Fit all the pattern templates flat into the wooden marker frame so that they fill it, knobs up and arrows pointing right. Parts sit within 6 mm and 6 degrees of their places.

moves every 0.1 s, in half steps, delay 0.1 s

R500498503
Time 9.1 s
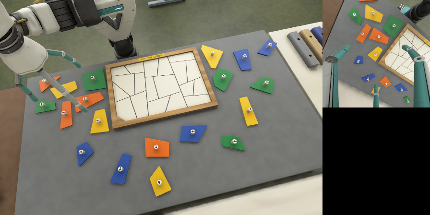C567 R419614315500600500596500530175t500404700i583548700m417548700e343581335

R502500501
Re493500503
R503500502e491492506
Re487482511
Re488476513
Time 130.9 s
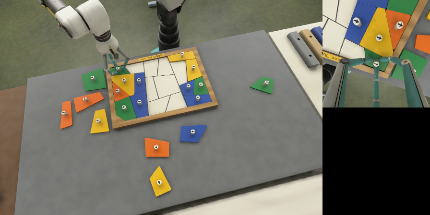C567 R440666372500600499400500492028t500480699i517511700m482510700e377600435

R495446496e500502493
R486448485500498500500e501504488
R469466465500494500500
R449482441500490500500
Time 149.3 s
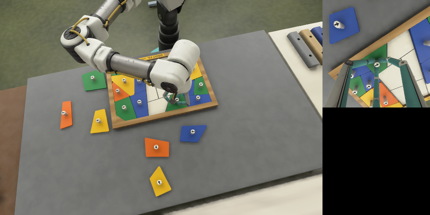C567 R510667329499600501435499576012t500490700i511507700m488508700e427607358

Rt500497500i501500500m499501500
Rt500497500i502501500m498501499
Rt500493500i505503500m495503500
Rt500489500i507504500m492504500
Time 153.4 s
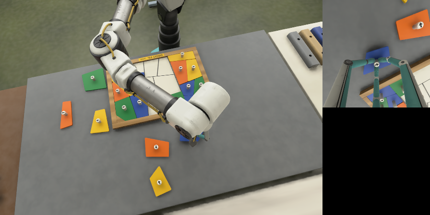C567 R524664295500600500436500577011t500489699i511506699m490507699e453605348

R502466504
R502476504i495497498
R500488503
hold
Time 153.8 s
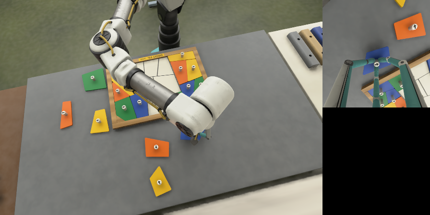C567 R524660295500600500436500577010t500490700i510506699m490506699e454603348

Rt500504499i496498499
Rt500503499m504497499
Ri497499499m503497499
R499494504t500502499m503498499
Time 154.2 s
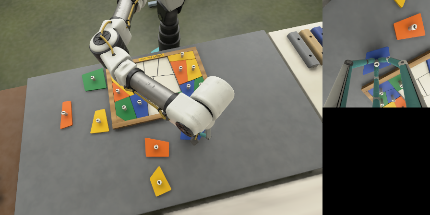C567 R524660295500600500436500577011t500489700i511506700m489507700e454603348

R493488510499498502500i498499499m502498499
R484482518499496502500i499499499
R464476536500492500500t500503499i497498499m504497498
R444476553500488500500t500504498i495497498m506496497
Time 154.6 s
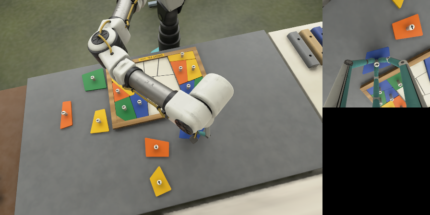C567 R522658297499600500434500575011t500489700i511507699m489506700e451603349

R422480570500482500500t500504499m506496498
R412488580500480500500t500505499
R408494586500478500500t500505499i494496498m506496498e388504545
R407498588502478501500m507496497
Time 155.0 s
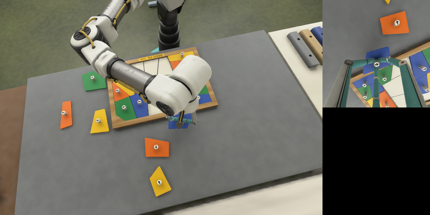C567 R508656309500600499427501568010t500490700i511506699m490506699e433604355

R409498587502478501500t500505498i493496498
R414500581503480500500i494497498
R429506567503482500500t500504498m506496498
R445514552502488501500
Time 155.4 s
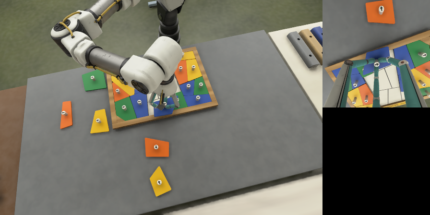C567 R493656323500600499419501558010t500490699i510506699m490506699e417604364

R469524532502492501500t500505498i493496497m507496497
R485530517m508495497
R495526506
R499518504t500504499i495497498m505497498
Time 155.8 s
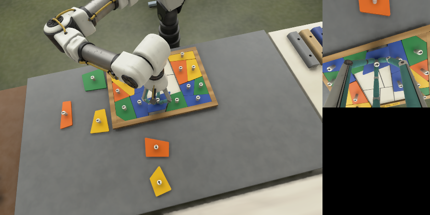C567 R489661327500600500417500555010t500490699i510506699m490506699e412606368

hold
R500502503
Rm506497498
hold
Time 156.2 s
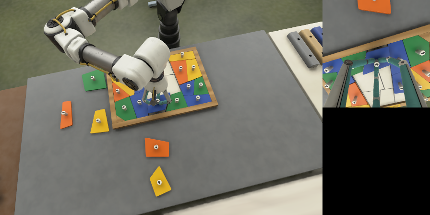C567 R489663327500600500417500555010t500490699i510506699m490506699e412606368

hold
R500502503
R503508502500498503500
R503512502
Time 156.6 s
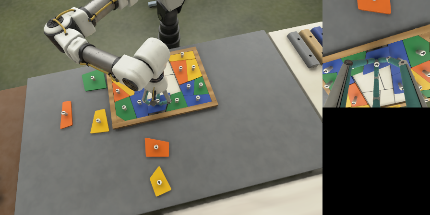C567 R489663327500600500417500555010t500490699i510506699m490506699e412606368

R503514502
R502512501
R500510503
R501504498
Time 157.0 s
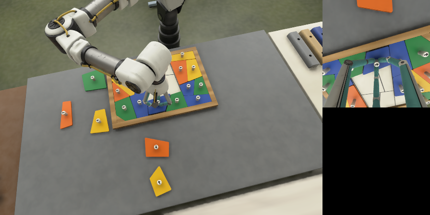C567 R489666326498600500416499555010t500490699i510506699m490506699e412606367

R502502497
R502498494
R502498497t500503500i496498499m504498499
Rt500501500i499499500m501499500
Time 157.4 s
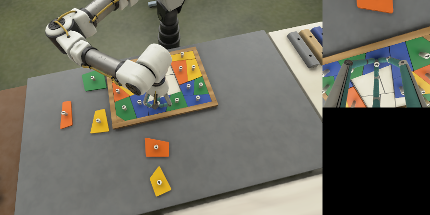C567 R489667325499600500416499555010t500490699i510506699m490507699e413607367

R502498501t500499500i501500500m499500500
R502500501t500498500i501500500m499500500
Rt500498500i502501500m499501500
Rt500497500i502501500m498501500
Rt500493500i505503500m495503500
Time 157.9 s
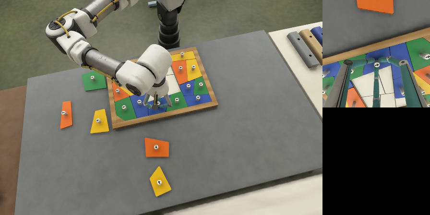C567 R489667325499600500416499555015t500487699i513507699m488508700e413607367

Rt500492500i505503500m493504500
Rt500492500m492504500
Rt500494500m494503500
R500494503t500496500m496502500
